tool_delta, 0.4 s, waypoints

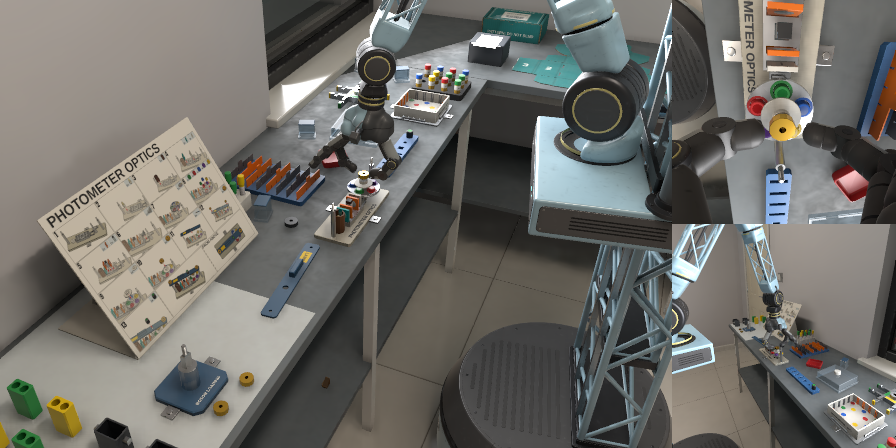R 53 806 1352, -9 100 2, -90 -8 42, 33, tips 0 -29 158, 30 115 165, 0 27 161, -30 112 167. Base. Camera 888, -1 58 82, 100 1 0

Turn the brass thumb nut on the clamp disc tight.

R500499506504499500501t500499500i500510493m500500500r500512491 B500500500
